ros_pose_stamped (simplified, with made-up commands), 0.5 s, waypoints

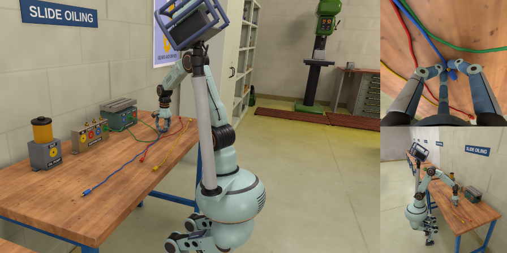R 402 -162 15, 1 -2 -100, 78 -62 2, 8, tips 0 -2 146, 14 9 146, -14 8 146. Base. Camera -528 1111 575, 48 -82 -32, -85 -52 5
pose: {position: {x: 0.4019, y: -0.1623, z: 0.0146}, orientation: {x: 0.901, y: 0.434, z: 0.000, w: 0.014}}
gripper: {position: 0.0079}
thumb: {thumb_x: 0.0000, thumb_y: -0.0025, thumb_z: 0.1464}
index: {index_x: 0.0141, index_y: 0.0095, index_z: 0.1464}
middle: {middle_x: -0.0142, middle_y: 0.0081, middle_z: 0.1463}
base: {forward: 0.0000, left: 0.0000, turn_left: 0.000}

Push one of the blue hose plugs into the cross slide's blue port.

pose: {position: {x: 0.4129, y: -0.1529, z: 0.0649}, orientation: {x: 0.875, y: 0.484, z: 0.000, w: 0.018}}
gripper: {position: 0.0000}
thumb: {thumb_x: 0.0000, thumb_y: 0.0098, thumb_z: 0.1385}
index: {index_x: -0.0041, index_y: -0.0019, index_z: 0.1365}
middle: {middle_x: 0.0025, middle_y: -0.0016, middle_z: 0.1373}
base: {forward: 0.0003, left: 0.0000, turn_left: 0.000}
